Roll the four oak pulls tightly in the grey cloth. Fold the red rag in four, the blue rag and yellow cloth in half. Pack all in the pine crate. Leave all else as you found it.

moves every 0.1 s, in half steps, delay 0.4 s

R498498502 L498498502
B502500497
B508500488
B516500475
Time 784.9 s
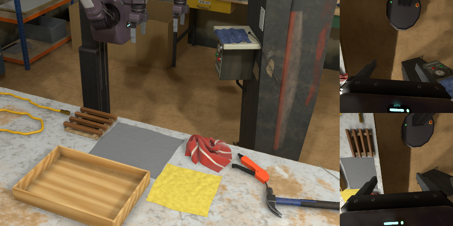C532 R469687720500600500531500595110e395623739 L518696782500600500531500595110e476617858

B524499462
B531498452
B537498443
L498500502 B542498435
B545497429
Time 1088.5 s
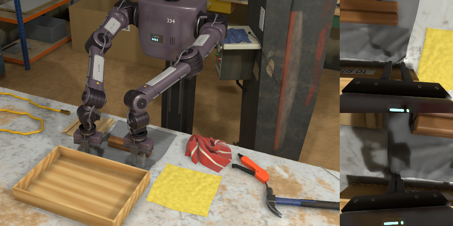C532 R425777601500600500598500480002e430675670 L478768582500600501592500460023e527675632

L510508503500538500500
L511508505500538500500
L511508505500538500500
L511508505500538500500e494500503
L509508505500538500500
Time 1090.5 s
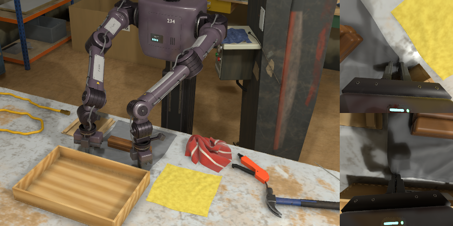C532 R426776601500600500598500480002e430675670 L481777580500600501541501409019e526678634

hold
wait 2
L505502507500498500496
hold
L505502507500500500497
hold
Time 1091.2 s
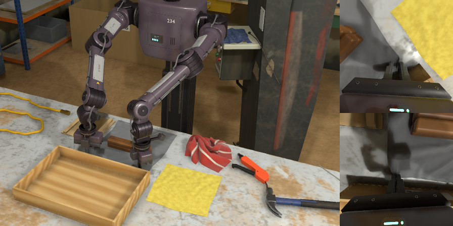C532 R426776601500600500598500480002e430675670 L481777580500600500541500409016e526677633

L505502507502500500497
hold
L505502507500498498497
hold
L505502507500500500500
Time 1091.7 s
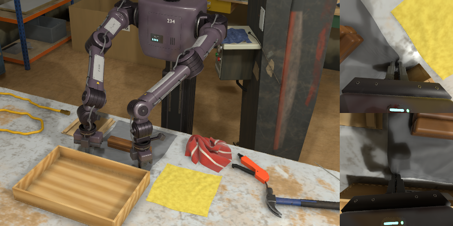C532 R426776601500600500598500480002e430675670 L481777580500600500541500409004e526678633

hold
hold
L505502507500500500506
hold
hold
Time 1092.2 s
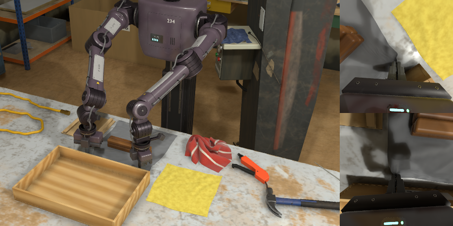C532 R426776601500600500598500480002e430675670 L481777580500600500541500409002e526678634

hold
hold
hold
hold
R503482510500502500500 L507484511500494500500
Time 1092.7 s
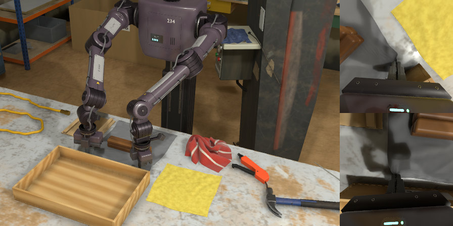C532 R426776601500600500598500480002e430675670 L481777580500600500541500409002e526678634

R506468515500504500500 L508466515500488500500
R506460517500504500500 L508456515500488500500
R506460521500504500500 L508454517500488500500
R507458525500504500500 L508454521500488500500
R512458531502504500500 L511456527502488500500
R514458533500504500500 L514458531502488500500
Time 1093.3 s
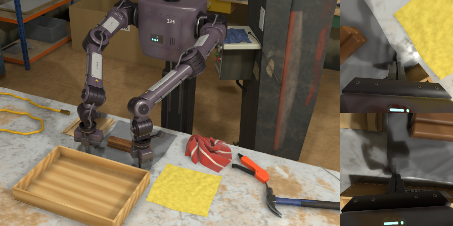C532 R426773602500600500598500479002e426672671 L481774581500600500545500410002e530675631

R514460533500504500500 L514460531500488500500e529476491
R512466535500504500500 L514464533500488500500e525468493
R515472539500504500500 L514472537500488500500e525470493
R515476541502504498500 L515476539500488500500e526482497
R515478541502504498500 L517478538500488500500e522480497
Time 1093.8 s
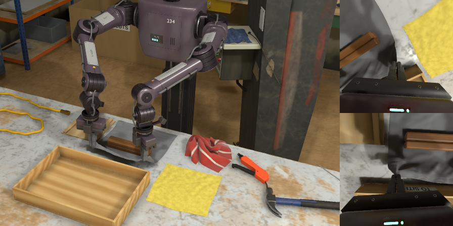C532 R429761609500600500597500475002e413661677 L484761588500600501555500417002e543665626

R517484540500504500500e482498516 L516484536502488500500e520478498
R519490540500504500500 L517492538502488500500e516486500
R515496543502504500500 L517496542500490498500
R515490539500504500500 L515490539500490500500
R514500537500504500500 L514498535500488500500
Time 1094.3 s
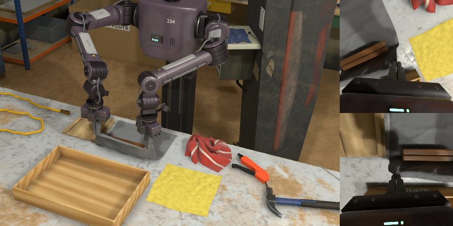C532 R432755618501600501596500472002e407657682 L487755596500600500563500423002e551659625

R514506531500504500500 L514506531500488500500
R511508529500504500500 L513510529500488500500
R511510529500504500500 L511510527500488500500
R511514527500504500500 L509512525502488500500
R508518521500504500500 L508518521500488500500
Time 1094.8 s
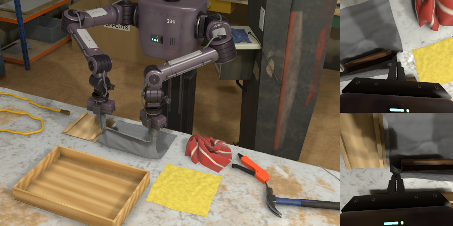C532 R436753628500600500595500468002e401658687 L491753606500600500572500430002e557657625

R508518519500504500500 L508520519500488500500
R506522519500504500500 L508522519500488500500
R506528517500506500500 L508526515500484500500
R506530513500508500500e506514497 L506530513500480500500
R503520510 L503520510500486500500
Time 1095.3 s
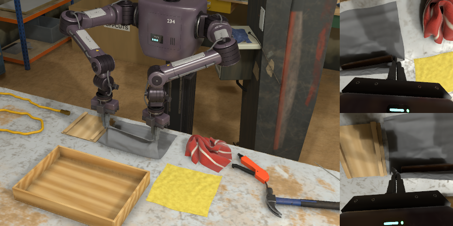C532 R439757634500600500593500465002e398660690 L494757612500600501579500439002e561660625

L502506504
hold
hold
hold
hold
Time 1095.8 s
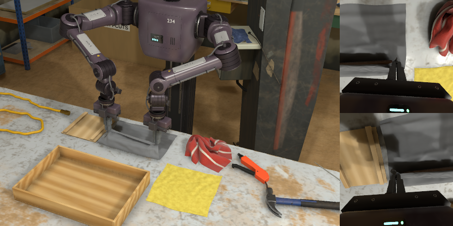C532 R440764638500600500592500460002e398664690 L495764616500600501587500451002e562665625

R500500498
R502500496
hold
hold
R500498502
hold
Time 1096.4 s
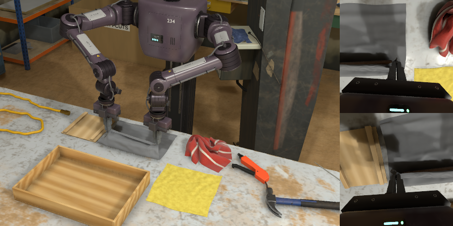C532 R440764638500600500592500460002e398664690 L495764616500600501587501450002e562665625

R500500502 L500500504
R502506504 L503508508
R502514504 L505516511
R500518502 L505518507
R500516502 L502514504
R500508502 L500508502
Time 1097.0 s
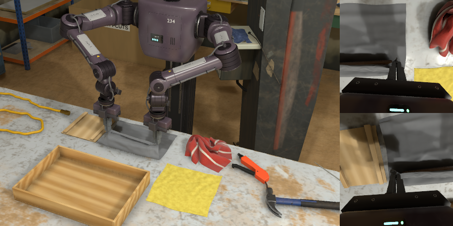C532 R440765637500600500592500460002e398664689 L495765616500600501587500450002e562665625

hold
hold
R500500502500500500522 L502500502500500500521
hold
hold
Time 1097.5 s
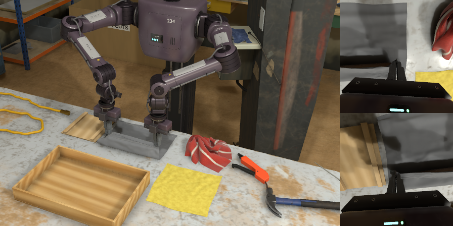C532 R440768637500600500592500460002e399666689 L496768617500600501587501450002e562667625

hold
L500498502
hold
hold
hold
hold
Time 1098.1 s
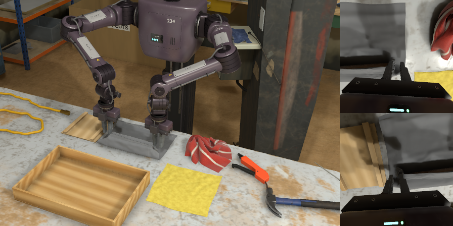C532 R439768638499600501592501460023e398666689 L497768617501600501587499451022e562667625

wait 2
R512488503 L493488511
R516474512 L496474519
R521460526 L501460530e512478499
R527452541 L507452541
R524462537 L504462536
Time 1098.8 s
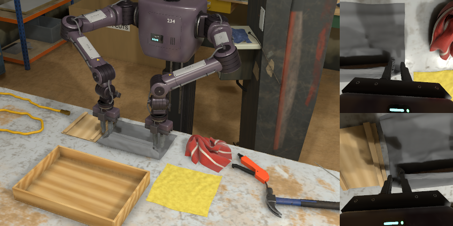C532 R439768638499600501592501460023e398665689 L497768617501600500587499451022e562667625

L502482518
R502498504
hold
R500498502
L502498504
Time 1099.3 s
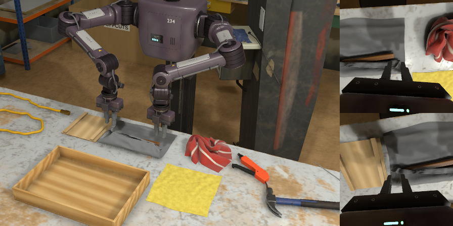C532 R443759646500600500592500460024e395662693 L499759624500600500587500450023e567662625

hold
L502496504
hold
hold
hold
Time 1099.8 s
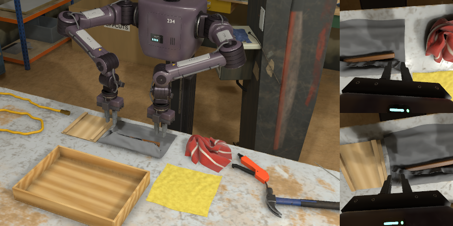C532 R443759645501600500592500460024e395662694 L499759624500600501587501450023e567662625

hold
R502500500500484500512 L498500502500514500508
R504502500500468500500e511492489 L496502500500528500500
R506504497500462500500 L494504501500534500500
R506502497498462500500 L494504501498534500500
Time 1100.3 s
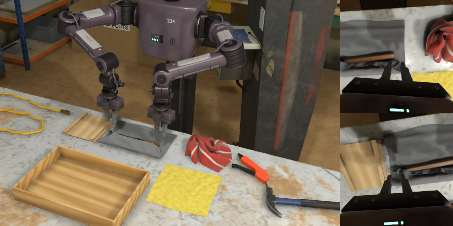C532 R443759645501600500592500460024e395662694 L499759624500600501587501450023e567662625

R506504499500462500500 L494502499498534500500
R506502499500462500500 L496502498500534500500
R504502498500462500500 L496502498500534500500
R506502497500462500500e511490489 L496502498500534500500
R506504499500462500500 L494502501500534500500e484494500
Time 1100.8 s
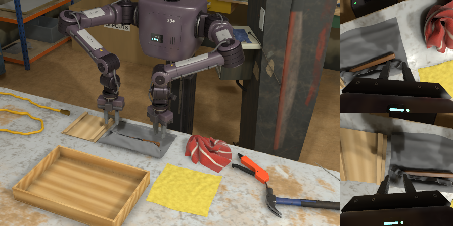C532 R444760645500600501600500493036e396660692 L497760624500600500568500427031e564661625

R504502500498462500500 L494502501500534500500
R504502500498462500500 L494502501500534500500
R506502497500462500500 L494502499500534500500
R506502497500462500500 L496504498500532500500
R504502498500464500500e515490486 L496504498500532500500e484492500
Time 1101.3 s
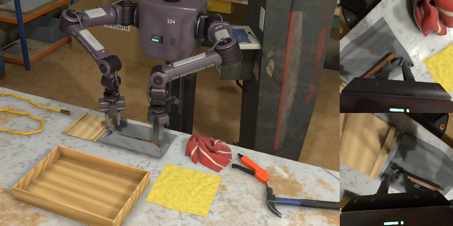C532 R445761644500600500596500529036e398659690 L496761623501600501541500409031e562660625

R504504500500464500500 L496502500500534500500
R506504499500462500500 L496502500500534502500
R506504499500462500500 L496504500500534500500
R506502497498462500500 L494502499500534500500
R504502498498462500500 L494502499500534500500
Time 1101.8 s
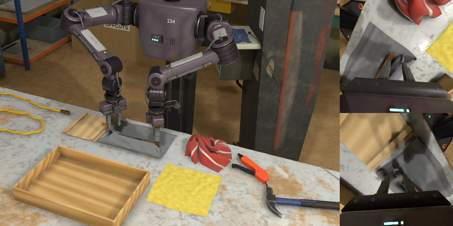C532 R446762642500600501581500558036e400657688 L494762622501600501513500401031e559658625

R504502500500462500500 L496502500500532500500
R506502499500464500500 L496502500500532500500
R506502497500466500500 L496502498498532500500e482490502
R502500498500478500500e509492493 L496500500498520500500
R500498502 L500500502500506500500
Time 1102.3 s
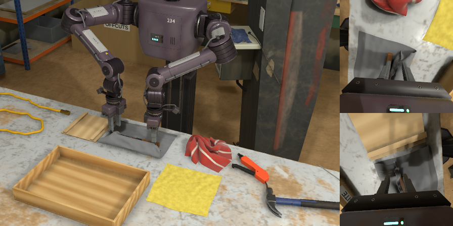C532 R448764642500600500555500584036e402656686 L492763622501600501480501402031e557657625

hold
hold
L500498502
hold
hold
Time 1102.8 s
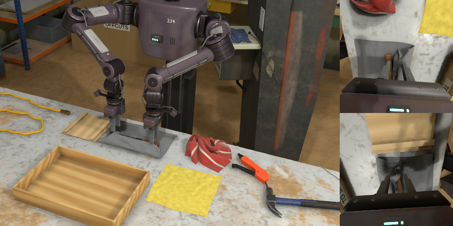C532 R448764641500600500537500593036e404654685 L492764621501600500463501407031e554655625

L498500500
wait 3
R500516500 L502514502
R500532500 L502530500
R500532502 L500532500
R500524502 L502524502
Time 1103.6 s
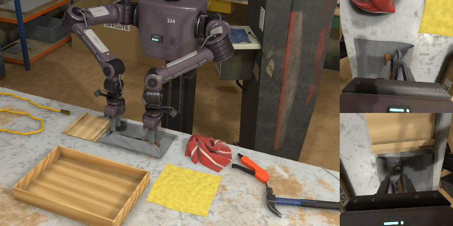C532 R448764641500600500537500593036e404654685 L491764621501600500463501407031e554655625

R501526508502500500496 L505524506502500500496
hold
hold
L500498504500500500496
R500500502500500502496
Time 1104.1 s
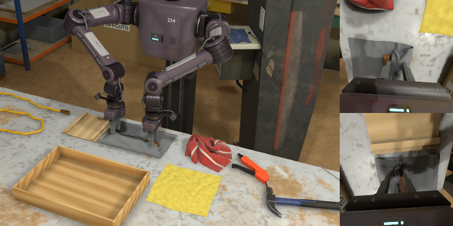C532 R448769641500600500537500593036e405657684 L491769621501600500463500407031e552659625

L500498502500500500496
R502498502500500500496
L502498502500500500496
R500498502500500500496
R500498502 L500498502500500500496
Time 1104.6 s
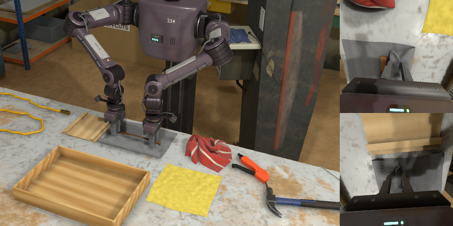C532 R448771641500600500537500593029e405658683 L491771621500600500463500407025e552660625

R500498502500500500496
L500498502500500500497
R500498502500500500496 L502500502
L502500502498500500497
R502500502500500500497
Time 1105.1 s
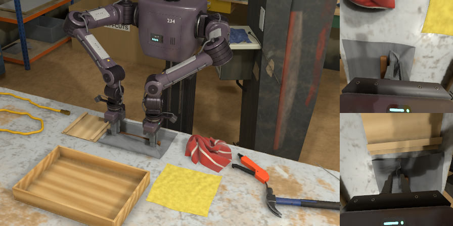C532 R448771641500600500537500593016e405658683 L491771621500600501463501407013e552660625

L500498502500500500497
R500498502500500500497
hold
R500498502500500500497
hold
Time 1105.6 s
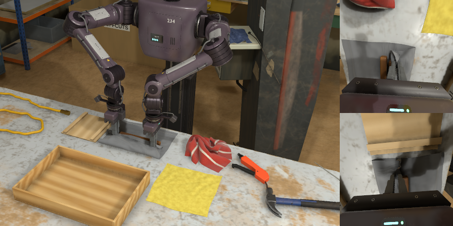C532 R448771641500600501537500593009e405658683 L491771621500600500463500407002e552660625

L502498502500500500506
hold
hold
L500500502
hold
hold
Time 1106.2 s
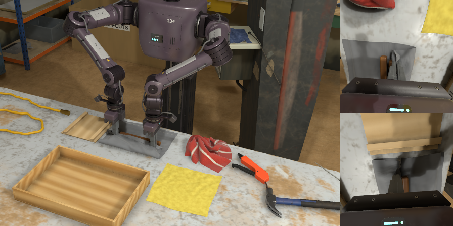C532 R448771641500600501537499593000e405658683 L491771621501600500463501407002e553660625

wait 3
R497486494 L500486496
R495472489 L497472492
R494466485 L497466490
R494468485 L497468492
R492470481 L494470487
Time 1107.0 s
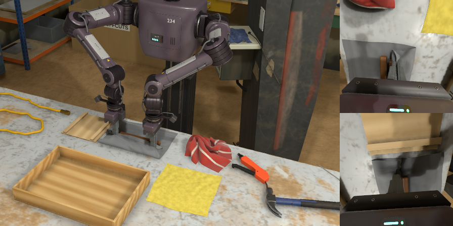C532 R448771641500600501537499593000e405658683 L491771621501600500463501407002e552660625

R489472477e509482495 L492472481
R489472475 L491474477
R489474475 L493474477
R494484487 L497484488
L500494498
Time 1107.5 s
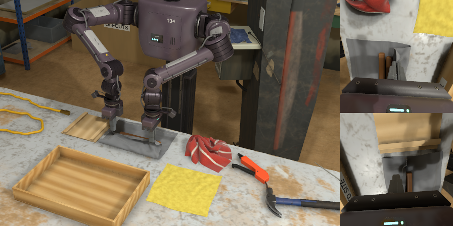C532 R446762635500600501537499593000e405653684 L489762616501600500463501407002e553655625

R500498502
hold
hold
hold
hold
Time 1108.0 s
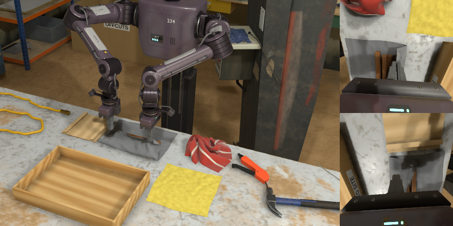C532 R444758631500600501537499593000e406651683 L488758613501600500463501407002e552653626

hold
R502508520498510500524
R502518536498522500500
R501520542500526500500
R499520540500524500500
R501520540500524500500
R501520540500526500500
R501520540500524500500
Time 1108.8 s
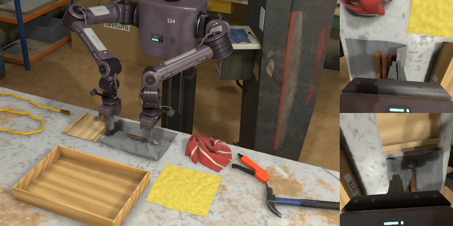C532 R444761636500600500547500588000e403654686 L488758613501600500463501407002e552653626

R500524538500522500500e489512509
R501540526500514500500
R501554510
R502548502
R502526500500500500500
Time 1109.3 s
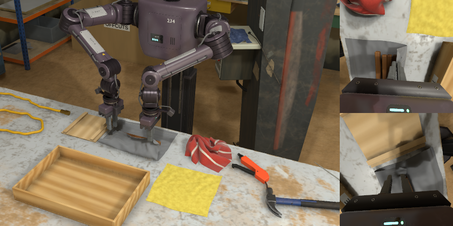C532 R444766645500600500564500577024e399658689 L488758613501600500463501407002e552653626

R500510502
hold
R500502502
hold
hold
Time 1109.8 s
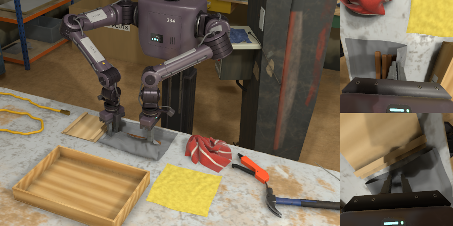C532 R444777648500600500569500572024e399664688 L488758613501600500463501407002e552653626

hold
R500502502500500500496
hold
hold
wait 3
R500502502500500500496
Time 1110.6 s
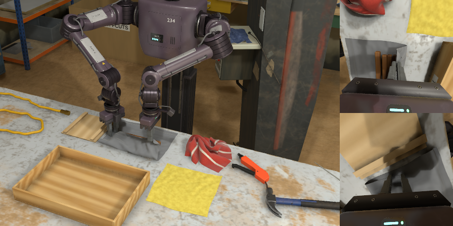C532 R444777648500600500569500572022e399664688 L488758613501600500463501407002e552653626

hold
R500502504500500500496
hold
R498502502502500500497
hold
hold
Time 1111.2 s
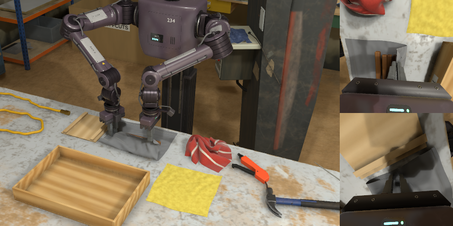C532 R444777648500600500569500572013e399664688 L488758613501600500463501407002e552653626

R500502504
R500502504500500502497
R500502504500500502506
R500502504500500500497
hold
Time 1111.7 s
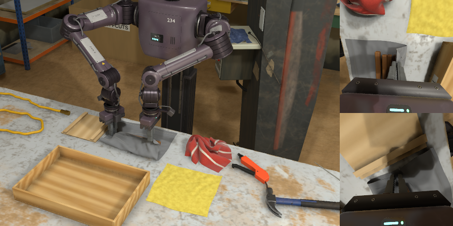C532 R444777648500600500569500572010e399664688 L488758613501600500463501407002e552653626

hold
R500502502500500500497
hold
hold
hold
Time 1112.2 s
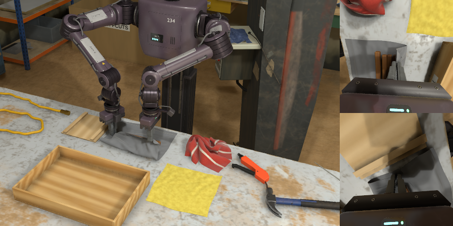C532 R444777648500600500569500572006e399664688 L488758613501600500463501407002e552653626

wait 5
R498490500
R498478498
R500470496
R500470496
R500480498
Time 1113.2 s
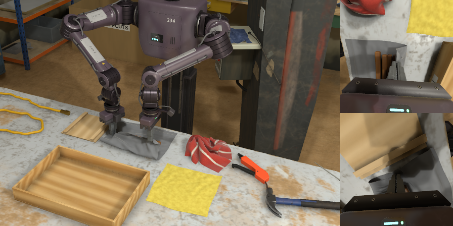C532 R444777648500600500569500572002e399664689 L488758613501600500463501407002e552653626

hold
hold
hold
R494482487 L500498498
R486466469e509476493 L499496494
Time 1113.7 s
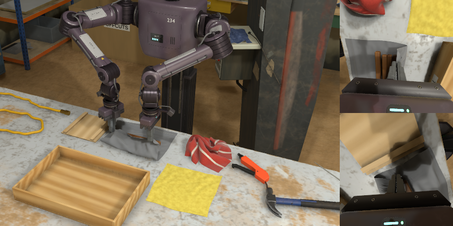C532 R443771647500600500569500572002e398661689 L488758613501600500463501407002e552653626

R482460464e509474493 L499496490e490500501
R482462464500498500500 L497496488e486496502
R479470460500488500500 L494498483
R479482456500478500500 L491500475
R479488456500474502500 L490498469
R479490456500474502500 L490500469
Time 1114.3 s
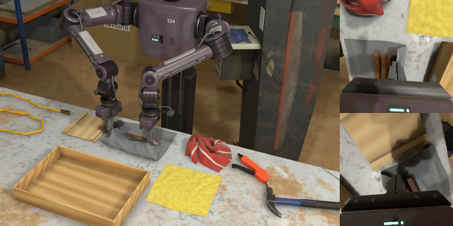C532 R440765640500600500569500572002e399656689 L488758611501600501463501407002e551653626

R479502454500474500500 L488512465
R479516454498476500500 L485524457
R479524454498478500500 L485530453
R479526454500478500500 L485532455
R484528464e527536475 L488536465
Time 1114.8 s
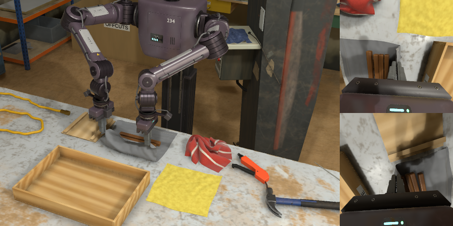C532 R435761629500600501554500584002e403654685 L485758604501600501463501407002e547654626

R487532477 L491540475
R490536485 L494542479
R492532485 L494540483
R495520493 L497524490
L500506498
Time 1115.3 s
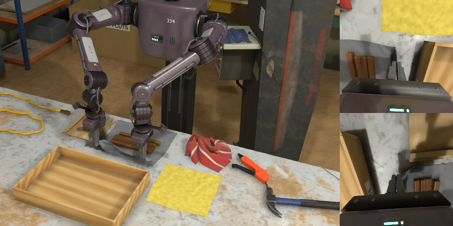C532 R429767616500600501537499593002e411659679 L481767592501600501463501407002e537662628

R502498502498498500500
hold
hold
hold
hold
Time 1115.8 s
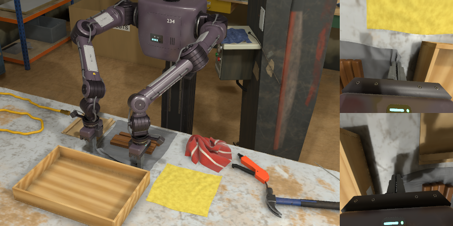C532 R427774613500600500537500593002e414665677 L479775587501600500463501407002e531669630

L504498504
L506498503
L504498504
hold
hold
hold
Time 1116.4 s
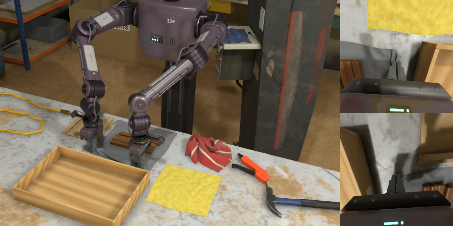C532 R427774613500600500537500593002e414665677 L479775587501600500463501407002e531669630

L502506502500500500490
L502510502500500500518
L502508502
hold
hold
hold
